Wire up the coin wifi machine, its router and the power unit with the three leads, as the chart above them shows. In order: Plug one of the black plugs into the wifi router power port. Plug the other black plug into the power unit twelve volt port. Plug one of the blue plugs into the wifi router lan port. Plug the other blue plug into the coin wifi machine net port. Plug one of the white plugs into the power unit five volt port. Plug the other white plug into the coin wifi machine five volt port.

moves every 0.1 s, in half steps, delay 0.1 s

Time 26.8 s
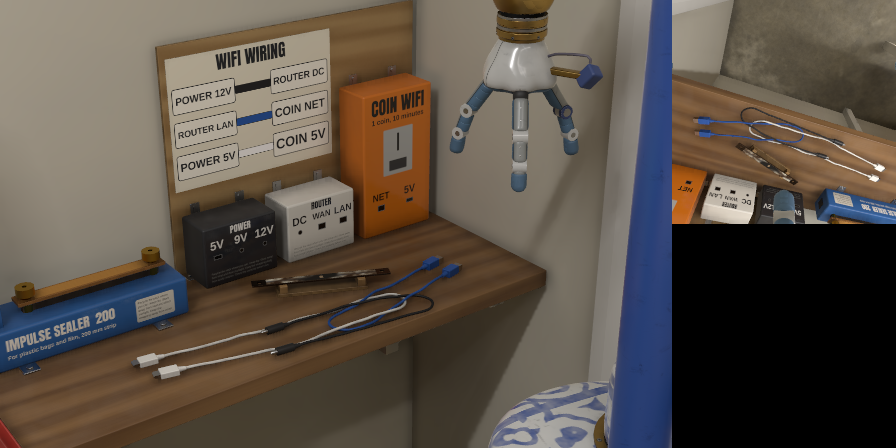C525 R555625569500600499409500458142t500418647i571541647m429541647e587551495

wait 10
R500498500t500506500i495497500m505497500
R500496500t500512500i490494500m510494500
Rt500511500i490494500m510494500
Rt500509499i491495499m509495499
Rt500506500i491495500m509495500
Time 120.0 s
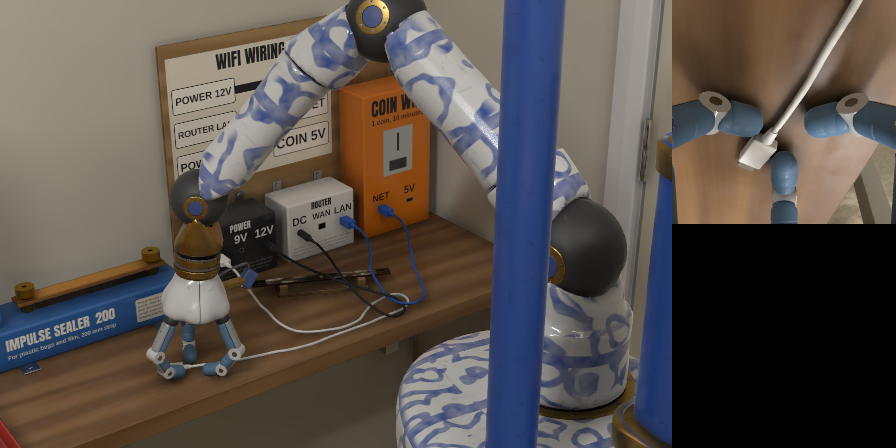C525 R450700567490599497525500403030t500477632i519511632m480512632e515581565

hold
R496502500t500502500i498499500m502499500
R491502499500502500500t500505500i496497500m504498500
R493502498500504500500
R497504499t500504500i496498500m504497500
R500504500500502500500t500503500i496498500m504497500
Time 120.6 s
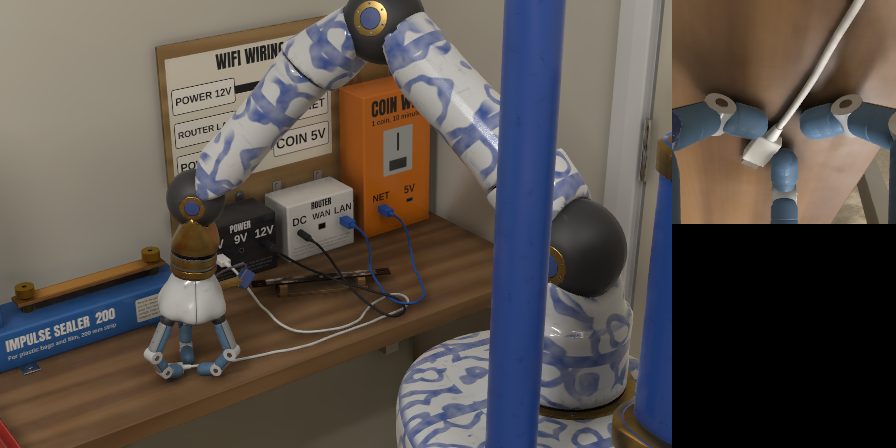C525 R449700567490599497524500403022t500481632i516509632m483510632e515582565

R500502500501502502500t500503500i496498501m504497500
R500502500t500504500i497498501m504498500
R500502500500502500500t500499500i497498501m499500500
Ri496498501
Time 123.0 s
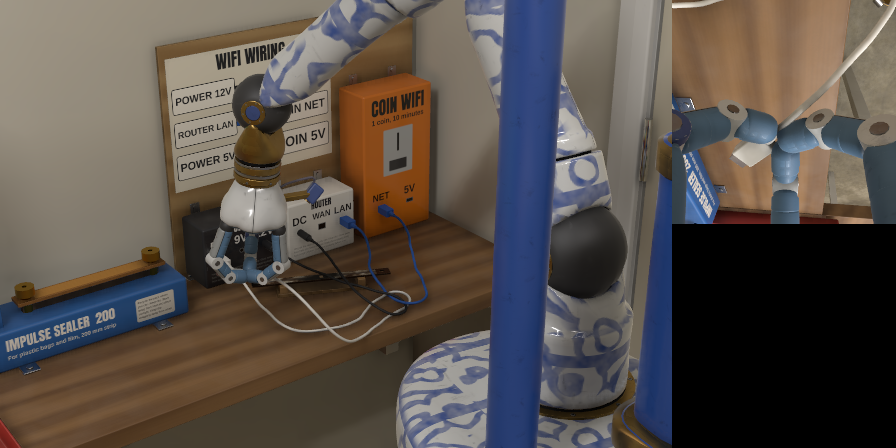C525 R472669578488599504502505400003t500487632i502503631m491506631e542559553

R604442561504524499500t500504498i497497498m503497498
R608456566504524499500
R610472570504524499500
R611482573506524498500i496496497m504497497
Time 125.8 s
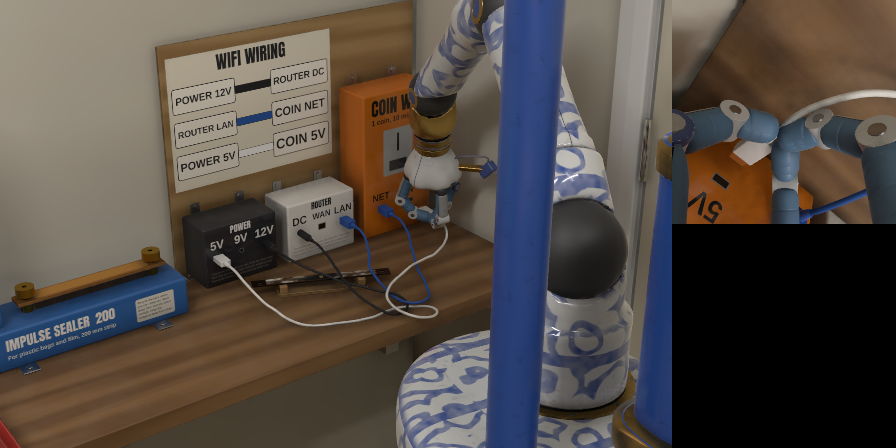C525 R538692669504597524432520429002t500487633i502503632m491506632e555584589

R490486514501496508500
R490488512500496506500
R491496510
R490502508i495495496m505496496
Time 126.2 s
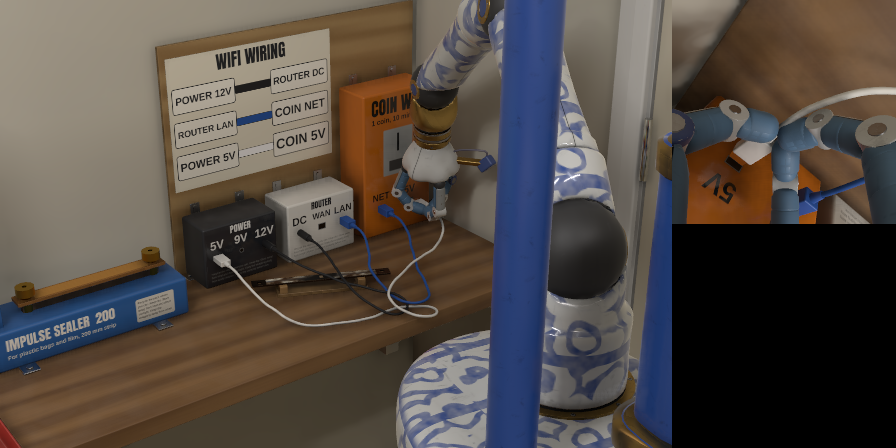C525 R536689671499597525433518428003t500487633i502503632m491506633e557584590

R492506507t500506496i495495495m506496495
R494506507t500507496i494494495m507495495
R494504507t500507495i493494494m507495494
R493504505t500508495i492494493m508494494
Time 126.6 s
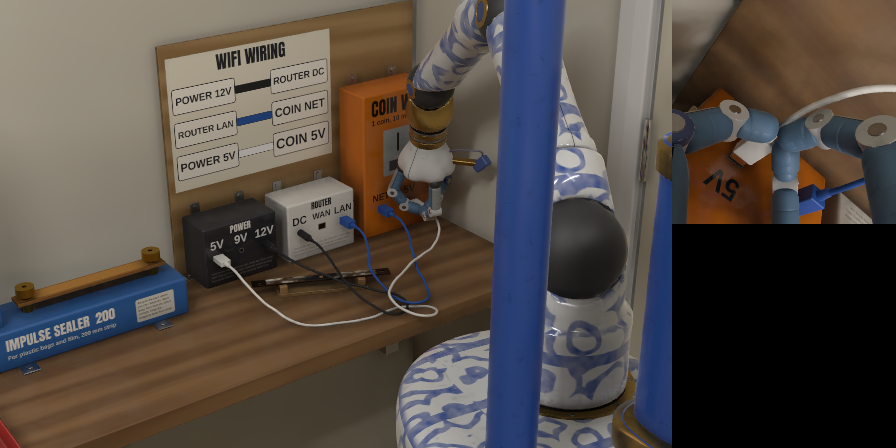C525 R535690673499597525433518428003t500487633i502503632m491506633e556586591

Ri492493492m509494493
Ri491493492
Rt500507496i493494494m507495495
Rt500505497i496496497m504497497
R497500503503500503500
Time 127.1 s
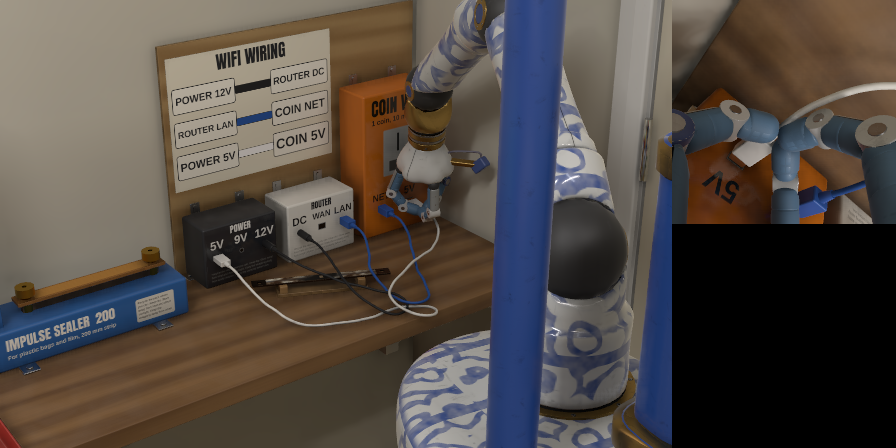C525 R534691673499597525433518428002t500487633i502503632m491506632e556587592

R495498504509500507500
R496496506516498513500i495495496m505496496
R496494506520498514500t500506496i494494495
R496494506523500515500m506495495
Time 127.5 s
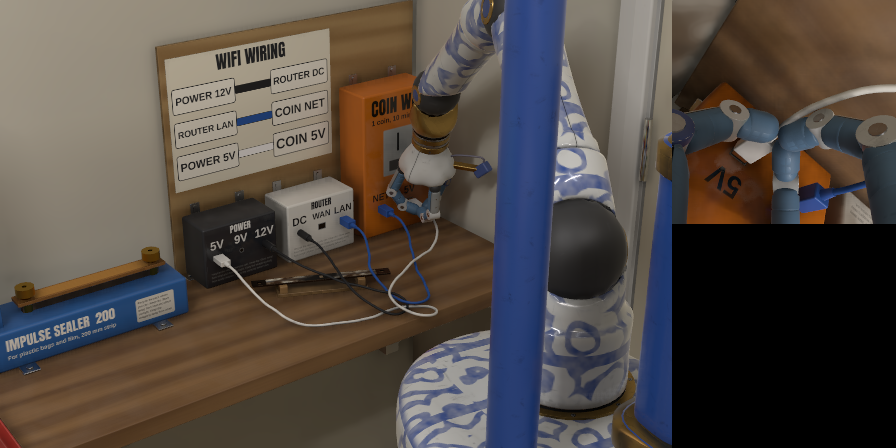C525 R534691674493594532432519429003t500487633i502504632m491507633e558585590

R494494507523500515500t500507495i493494494m507495494
R495494508520500514500t500508495m508494494
R492494512512500510500i492493493
R490496512t500509494i491493492m509494493
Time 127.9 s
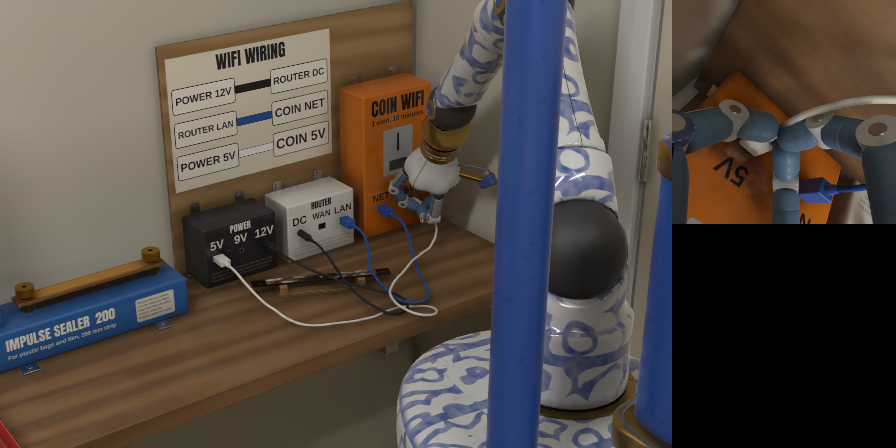C525 R534690675485588545430523432002t500487634i502503632m491506632e562581588

R488498513i490493492m509493493
R485498516t500510493i489492491m510493492
R484498519t500511493m510492492
R483498522t500511492i488491490m510492491
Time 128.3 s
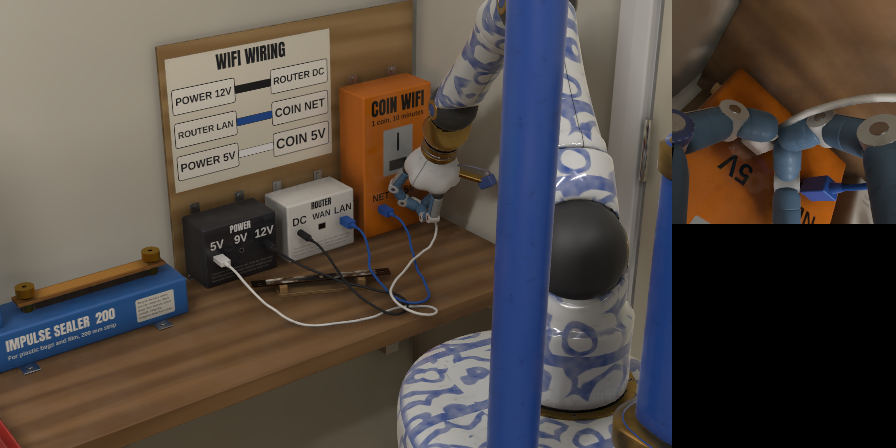C525 R533690675484588545429522433002t500487634i503503632m493507632e562582588

R479498525t500512492i487491490m510491491
R478498527i486491489m511491490
R499504503500500500500t500512492
hold
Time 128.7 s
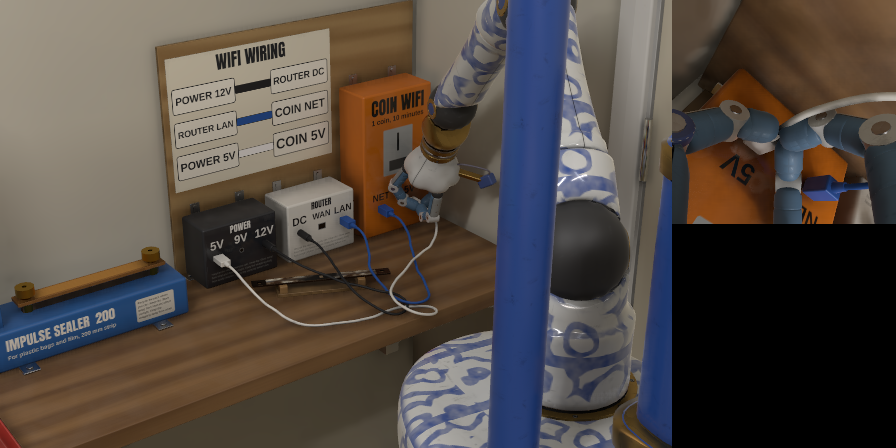C525 R533690676484588545429522433003t500487633i504504631m493507631e562582589

R497504503
hold
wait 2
R498500501
R501500497
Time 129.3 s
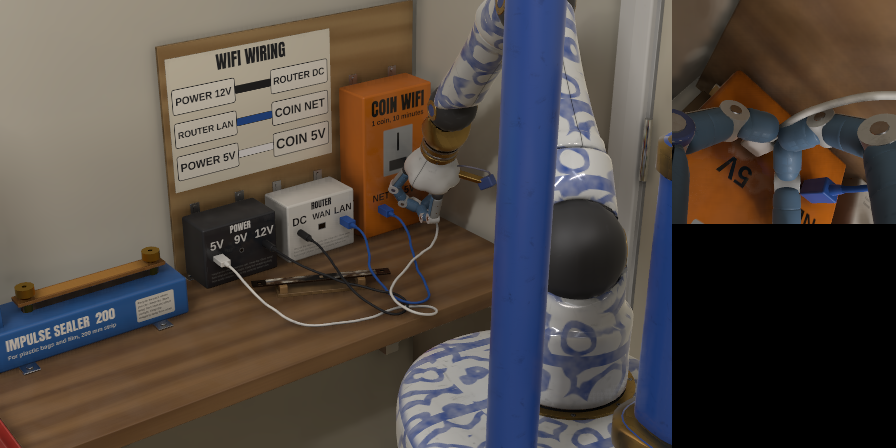C525 R533690675485588545429522433002t500487634i503503631m493507632e562582588

R502500495
Rt500510493i489492491m509493492
R501500497i490493492m508494493
Ri489492491m510493492
Rt500511492
R500500500t500507494i494495494m506495494
Rt500500497i505502498m498500498
R500498500t500495499i513506500m492503500
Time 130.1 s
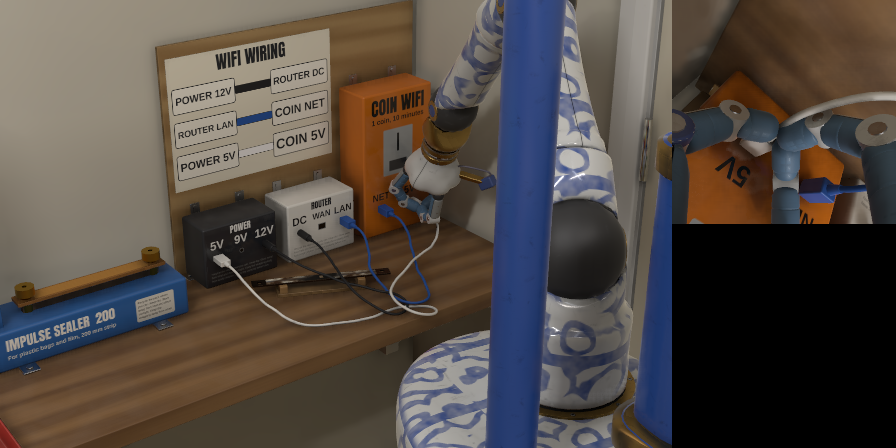C525 R533690675484588545429522433002t500487634i503503632m492506632e562581588

R501496497t500494500i514507501m492503501
R504492494t500495500i514506503
R503490492t500498500i509504502
R503484490i502501501
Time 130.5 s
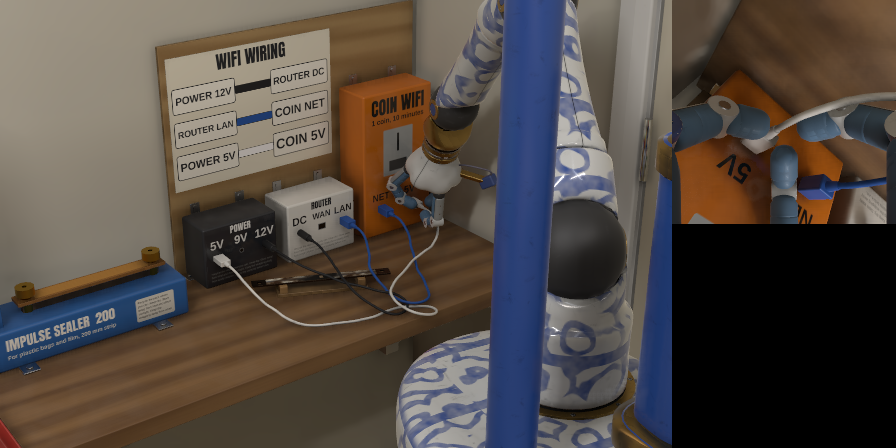C525 R534689674484588545429522433021t500481633i516509632m485509632e563581587

R504478488i499499500
R506474487
R504476488i498499500
R502486493
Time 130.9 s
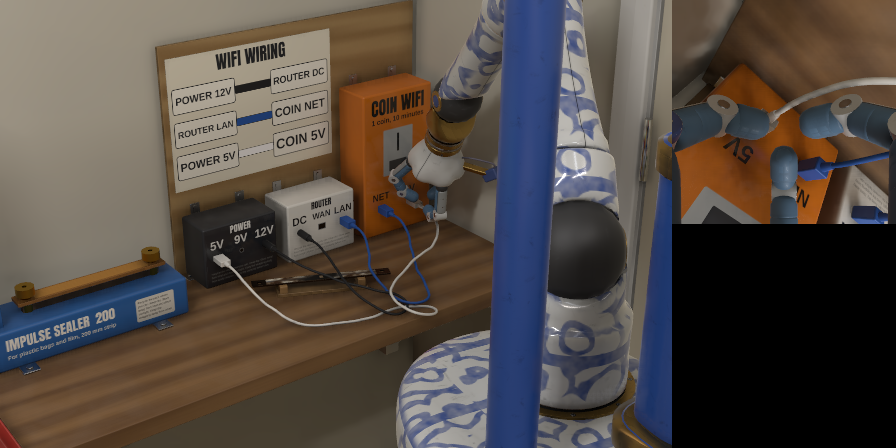C525 R535685672484588545429522433022t500481633i517509633m484509632e564577585

R501496497
hold
hold
R503484492t500497500i503502500m497502500
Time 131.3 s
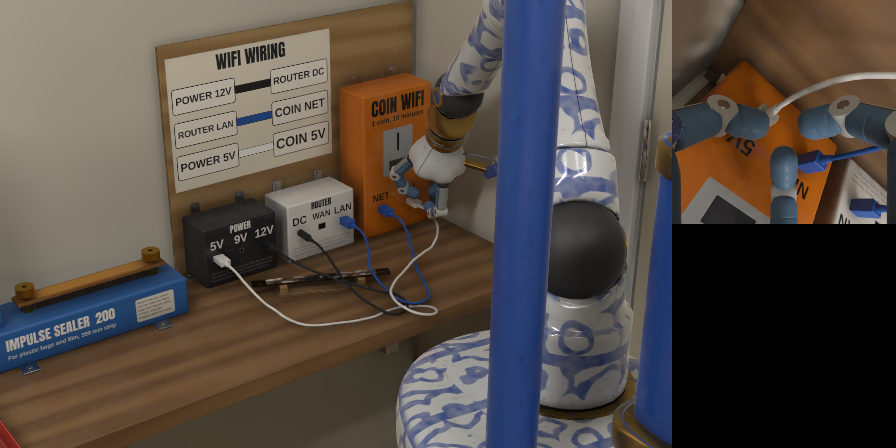C525 R535684671484588545429522433021t500481633i516509633m484509632e564576583

R506468483496502500500t500492500i507505500m492504500
R515450471489506498500t500487501i512507501m488507501
R518442463480510497500t500486505i515509507m485509508
R522434457471512496500t500483513i516509514m488507512
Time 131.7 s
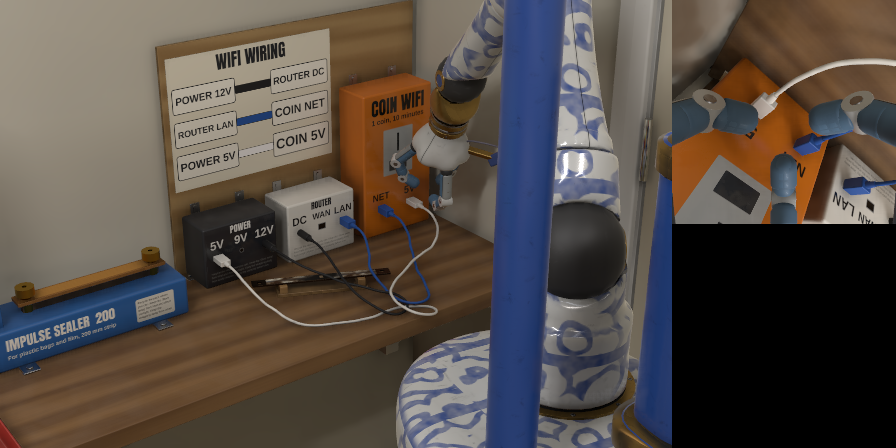C525 R537676667486590541428519434040t500471633i524514633m476514633e565572579

R525428454466514496500t500486512i512507512m487507512
R527426453466516496500i507504507
R525428452466516496500t500497502
R524434457471512496500m499501501
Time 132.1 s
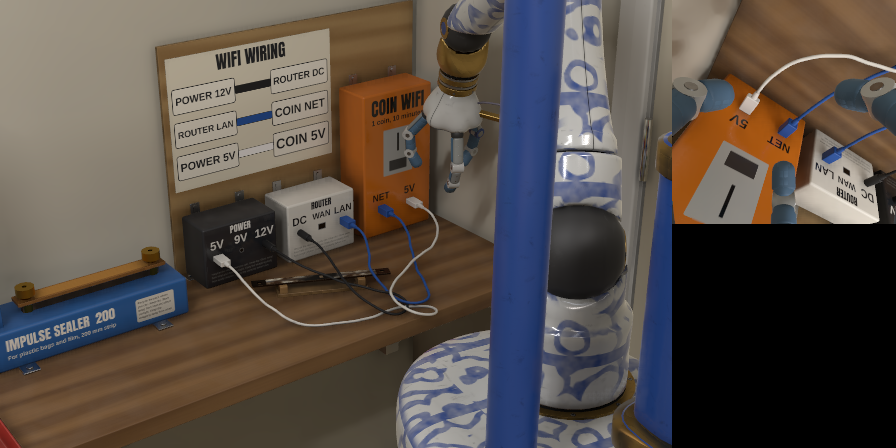C525 R542662657492597522421507439073t500456646i539523647m461522646e567567573

R520444462478510498500
R515458473487506499500t500499500
R510474481
R505486492
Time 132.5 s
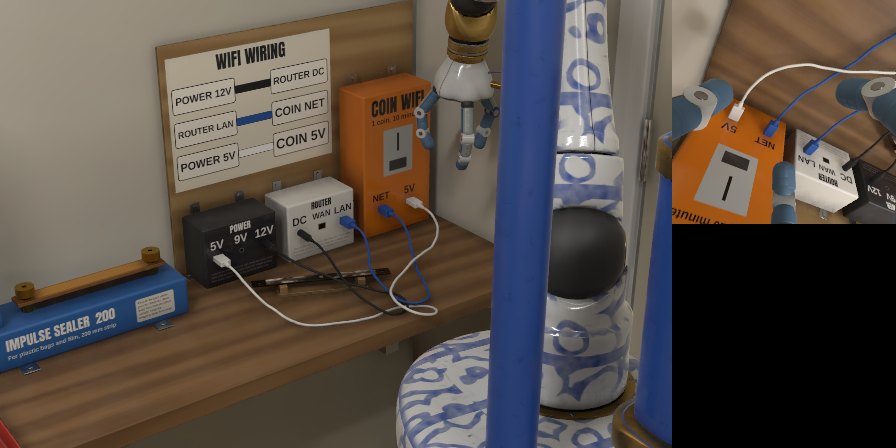C525 R546652649494599509418500443074t500455646i539523647m461523647e567564568

hold
hold
hold
hold
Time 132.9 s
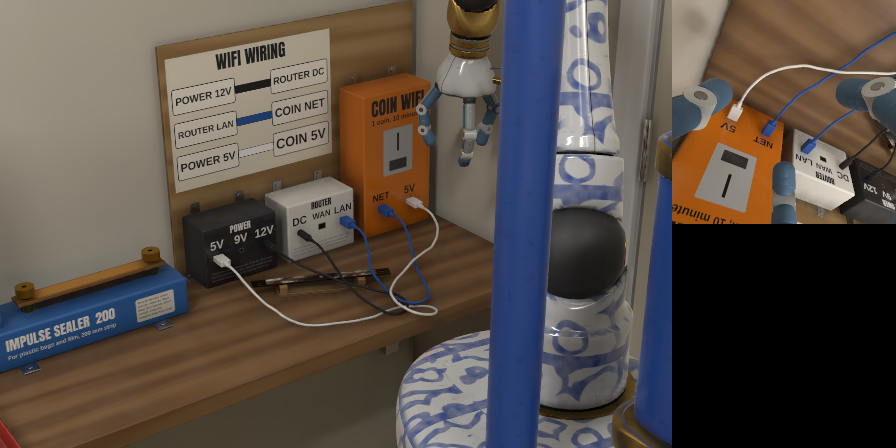C525 R546651649494599509418500443074t500455646i539523647m461523647e567563567

hold
hold
hold
hold
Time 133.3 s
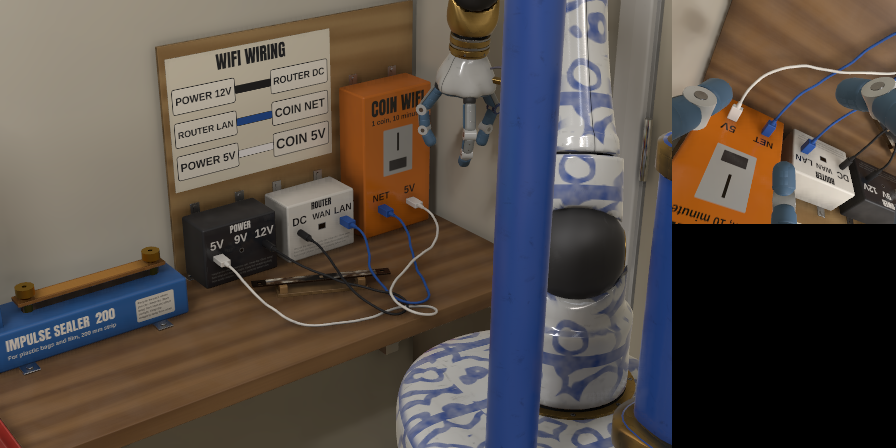C525 R546651649494599509418500443074t500455646i539523647m461523647e567563567

hold
hold
hold
hold
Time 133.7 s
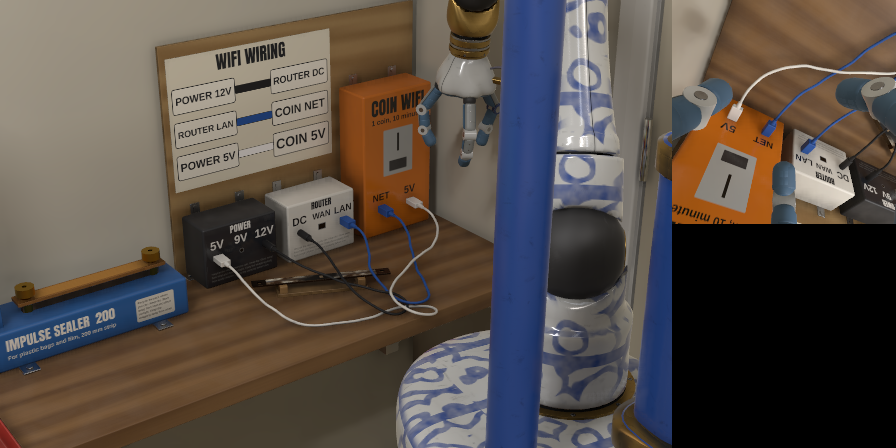C525 R546651649494599509418500443074t500455646i539523647m461523647e567563567

done
